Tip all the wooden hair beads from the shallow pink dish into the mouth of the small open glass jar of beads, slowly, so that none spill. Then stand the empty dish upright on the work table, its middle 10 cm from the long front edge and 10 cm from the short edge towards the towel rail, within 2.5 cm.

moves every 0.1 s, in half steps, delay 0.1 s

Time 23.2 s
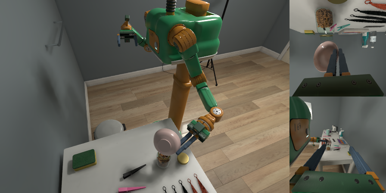C542 R476580440514508401401496486080e506609505 L526632318421519441560503420006e563607401

L499500503498500501500
hold
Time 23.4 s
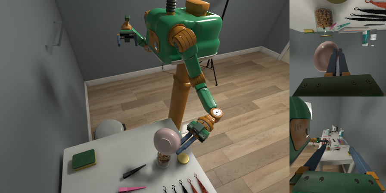C542 R476580440514508401401496486080e506609505 L526632318421518441560502420006e562608401

hold
L501490504509498503500
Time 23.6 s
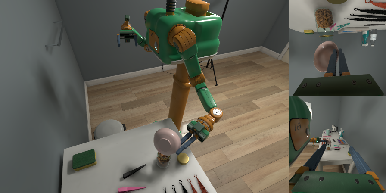C542 R476580440514507401401496486080e506609505 L526632319421518441560502420006e562608401

L500482507521494505500
L501478512528490505500
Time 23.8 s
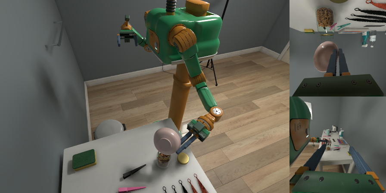C542 R476580440514508401401496486080e506609505 L527631319422521441562509422006e564607403

L500478517533490506500
L499482523535490508500
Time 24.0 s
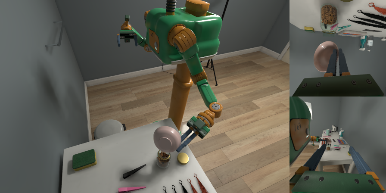C542 R476580440514507401401496486080e506609505 L527629321424528441565519426006e567605406

L498490526535490508500
L499496527533488506500
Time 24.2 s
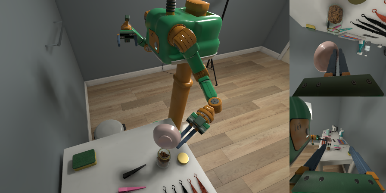C542 R476580440514507401401496486080e506609505 L527628323426534441567529432006e569603409

L499498530533490506500
L498498533535490508500
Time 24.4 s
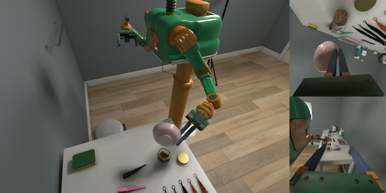C542 R476580440514507401401496486080e506609505 L527628326428540443570538439006e572600411

L497500531536490507500
L497500531536490507500
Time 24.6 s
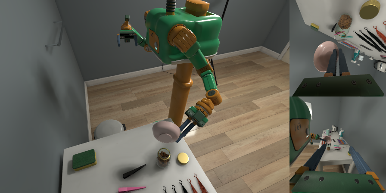C542 R476580440514507401401496486080e506609505 L526628329430546446571547448006e574598412

L497502531535490508500
L498506528535488508500
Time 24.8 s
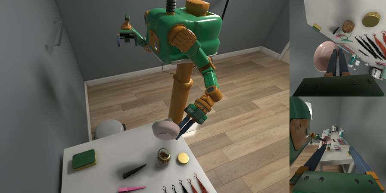C542 R476580440514507401401496486080e506609505 L526628333431551449572555457006e575596413

L498508528536488507500
L498510528536490507500
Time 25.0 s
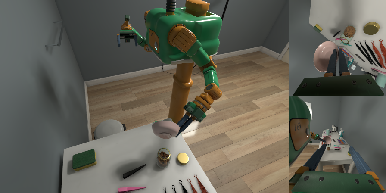C542 R476580440514507401401496486080e506609505 L526629336432556453573561468006e577595413

L498512528535490508500e505496497
L498514528533490506500e496504498
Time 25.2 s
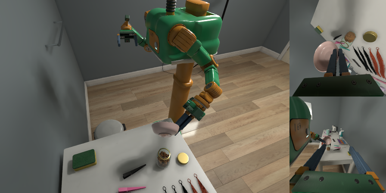C542 R476580440514507401401496486080e506609505 L526630339432560458572566479006e578594413

L498514528535490505500e497504495
L498514528535490505500
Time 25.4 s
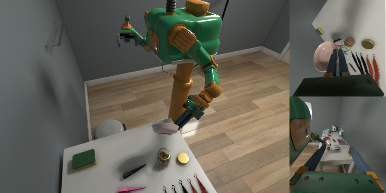C542 R476580440514507401401496486080e506609505 L526632342433564463572569491006e577594413

L496514529536490507500
L496514529536488507500
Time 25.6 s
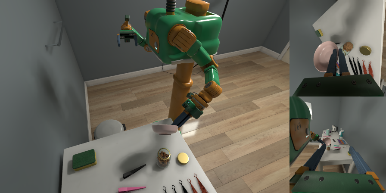C542 R476580440514507401401496486080e506609505 L525633345433568469570571503006e578594412

L498514528535488505500e497506492
L498514528535490505500e491514494
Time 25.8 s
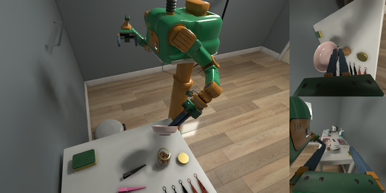C542 R476580440514507401401496486080e506609505 L525635348433570475569571516006e578594411

L498512528533490506500e493510493
L498512528533490506500
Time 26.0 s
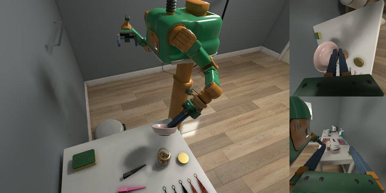C542 R476580440514507401401496486080e506609505 L525636351432571482566570527006e577596411

L496512529535488505500
L496512529535488505500
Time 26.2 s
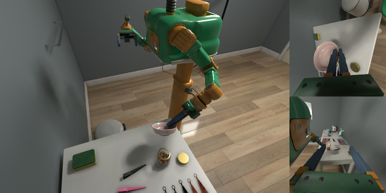C542 R476580440514507401401496486080e506609505 L525638354432572488564567539006e577596410

L498512528536490507500
L498512528536490507500
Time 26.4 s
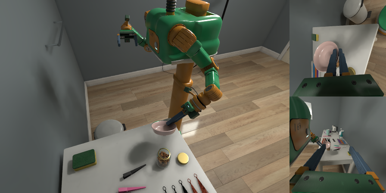C542 R476580440514507401401496486080e506609505 L524639357431572495561562550006e577596409

L498512528535488505500
L498512528535488505500
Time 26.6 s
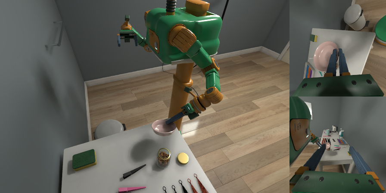C542 R476580440514507401401496486080e506609505 L524640359429571501557556560006e578596408

L496512529535490505500
L496516529535490505500
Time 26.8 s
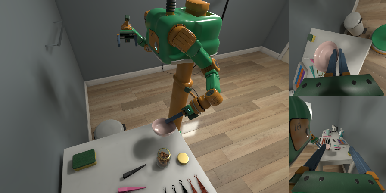C542 R476580440514507401401496486080e506609505 L524642363428569508554548569006e578596407

L497526527532490505500
L499554520521492502500
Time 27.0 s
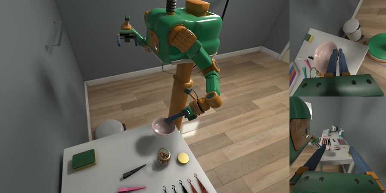C542 R476580440514507401401496486080e506609505 L523644365426566513550540577006e577597406

L500576510510496500500
L501570504
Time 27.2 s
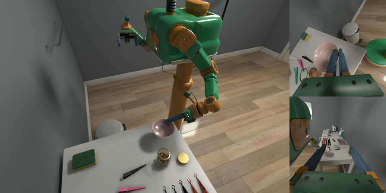C542 R476580440514507401401496486080e506609505 L523652367425564515548537579006e575599405

L503548501
L503530501
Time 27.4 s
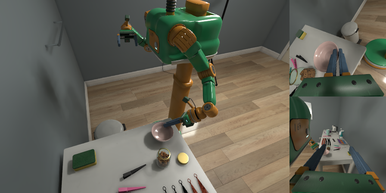C542 R476580440514508401401496486080e506609505 L523657367425564515548537580006e573600404

L501522502
L500512500
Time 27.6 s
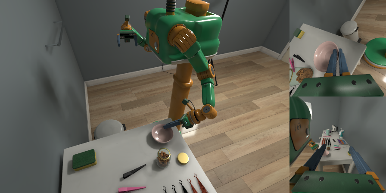C542 R476580440514507401401496486080e506609505 L523659367425564515548538579006e572601404

hold
hold
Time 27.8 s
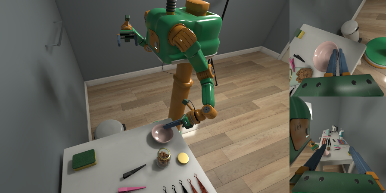C542 R476580441514507401401496486080e506609505 L523660367425564514548538579006e572601404

hold
L500506500502500496516
hold
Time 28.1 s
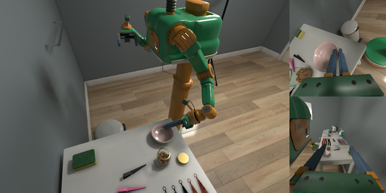C542 R476580441514507401401496486080e506609505 L523660367425564514548538579006e572601404

hold
L499506498
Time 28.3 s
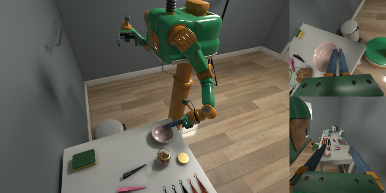C542 R476580441514507401401496486080e506609505 L523660367425565514548538579007e572601404

hold
hold
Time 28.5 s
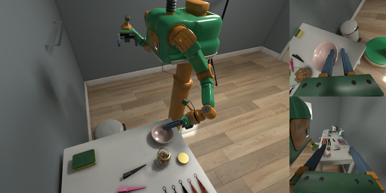C542 R476580440514507401401496486080e506609505 L523660366426565515548537579022e572601404

L503490501
L507472500
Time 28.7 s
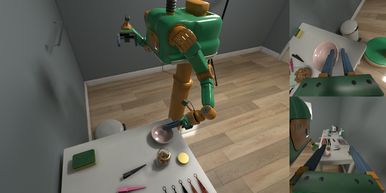C542 R476580440514507401401496486080e506609505 L523660366426565515548537579022e573601404

L511458498501500502540
L512454496501500502540
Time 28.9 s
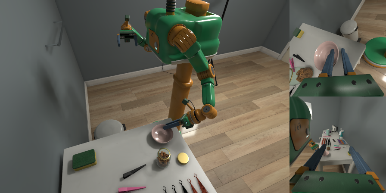C542 R476580440514507401401496486080e506609505 L524657366426566515548537579022e574599405

L515446497501500502540
L519432496500500500520
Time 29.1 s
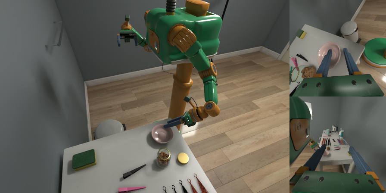C542 R476580440514507401401496486080e506609505 L526652366426565515548537579060e576597405

L521424495
L521426495499500503500e518480505
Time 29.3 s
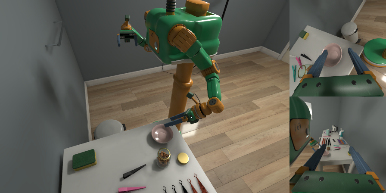C542 R476580440514507401401496486080e506609505 L528644366426566515549536579070e579594406

L515446497e505492504
hold
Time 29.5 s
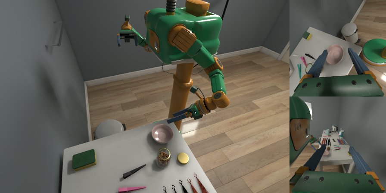C542 R476580440514507401401496486080e506609505 L531637365426566515549537579070e580593406

L500494500
hold
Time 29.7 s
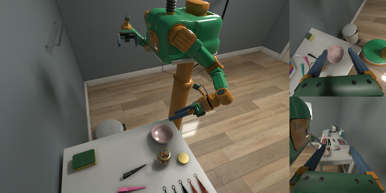C542 R476580440514507401401496486080e506609505 L531635365426565515548537579070e580593406

hold
hold
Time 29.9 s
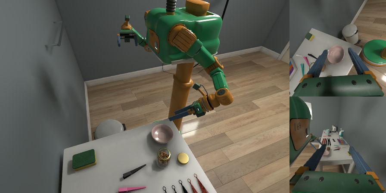C542 R476580440514507401401496486080e506609505 L531635365426565515548537579070e580593406

hold
L499500498
hold
L499500498
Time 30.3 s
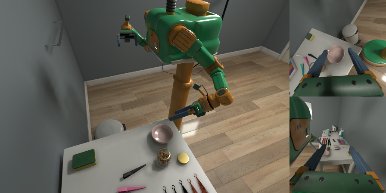C542 R476580440514507401401496486080e506609505 L531635365426565515548537579070e580593406

hold
hold
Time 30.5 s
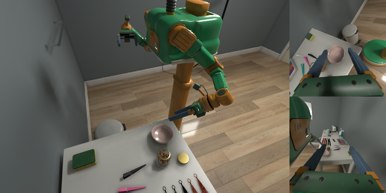C542 R476580440514507401401496486080e506609505 L531635365426565515548537579070e580593406

hold
hold
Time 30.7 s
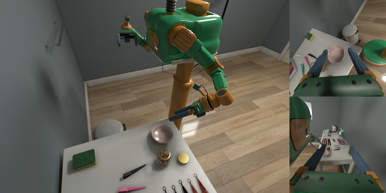C542 R476580440514507401401496486080e506609505 L531635365426565515548537579070e580593406

hold
hold
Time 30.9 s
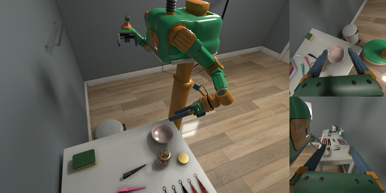C542 R476580440514507401401496486080e506609505 L531635365426565515548537579070e580593406

hold
hold
